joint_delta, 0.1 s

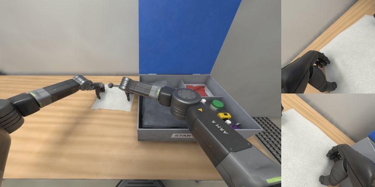R joints 86 -7 -94 50 48 -66 73, 640 87 15, 2 0 -100, 100 -7 2, 61, tips 15 6 124, 21 83 126, 4 81 125, -13 81 121, -27 83 111. L joints 88 46 -96 72 69 -42 33, 658 310 15, 3 -1 -100, -100 7 -3, 60, tips 14 -6 124, 21 -81 125, 4 -81 125, -13 -82 121, -26 -83 111. Torso joints 235. Base. Head 0 38. Camera 124 2 527, 73 0 -69, 0 -100 0

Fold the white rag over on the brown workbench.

R497500495500493503505481t500507500i500495500m500495500r500495500l499503498 L495501499500493509504481t501495500i500505500m500505500r500505500l499492498 B500500500 E500500
